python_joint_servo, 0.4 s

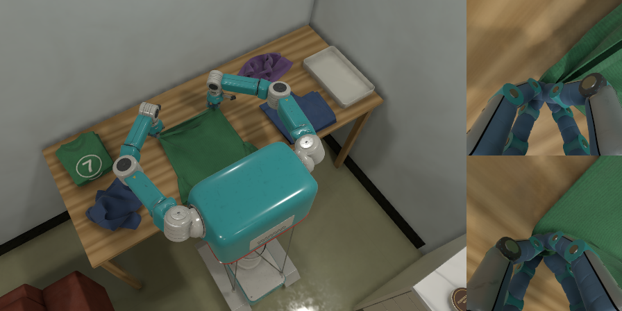R joints 77 32 -66 64 75 -84 -44, 596 -165 837, 10 0 -99, 0 100 0, 1, tips 0 -5 123, 5 0 124, 0 9 115, -10 0 123. L joints 78 31 -67 63 -104 83 -43, 597 158 837, 10 0 -99, 1 -100 0, 0, tips 0 5 115, 2 0 121, 0 -6 125, -10 0 124. Torso joints 388. Base. Camera -385 321 2351, 40 -24 -88, -52 -86 0
right.servo_j([1.339, 0.564, -1.152, 1.122, 1.311, -1.469, -0.773])
right.gripper.move(0.001)
right.move_thumb(0.000, -0.005, 0.123)
right.move_index(0.005, 0.000, 0.124)
right.move_middle(0.000, 0.009, 0.115)
right.move_ring(-0.010, 0.000, 0.123)
left.servo_j([1.354, 0.550, -1.174, 1.100, -1.810, 1.455, -0.757])
left.gripper.move(0.000)
left.move_thumb(0.000, 0.005, 0.115)
left.move_index(0.002, 0.000, 0.121)
left.move_middle(0.000, -0.006, 0.125)
left.move_ring(-0.010, 0.000, 0.124)
torso.move(0.388)
base.move(0.000, 0.000, 0.000)

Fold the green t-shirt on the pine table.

right.servo_j([1.327, 0.492, -1.162, 0.967, 1.286, -1.405, -0.854])
right.gripper.move(0.000)
right.move_thumb(0.000, 0.028, 0.092)
right.move_index(-0.037, 0.000, 0.073)
right.move_middle(0.000, -0.016, 0.094)
right.move_ring(0.034, 0.000, 0.076)
left.servo_j([1.349, 0.472, -1.191, 0.930, -1.828, 1.393, -0.845])
left.move_thumb(0.000, -0.009, 0.103)
left.move_index(-0.034, 0.000, 0.078)
left.move_middle(0.000, 0.038, 0.072)
left.move_ring(0.036, 0.000, 0.073)
